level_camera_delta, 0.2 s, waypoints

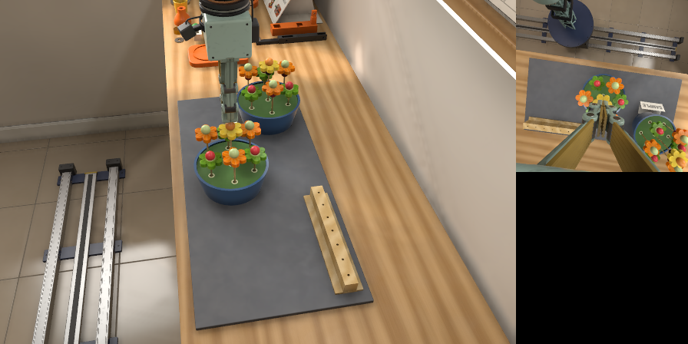R -57 611 785, 0 100 0, -17 0 99, 0. Camera 1648, 1 71 70, 100 -1 0

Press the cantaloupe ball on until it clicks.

R500503500500500500500
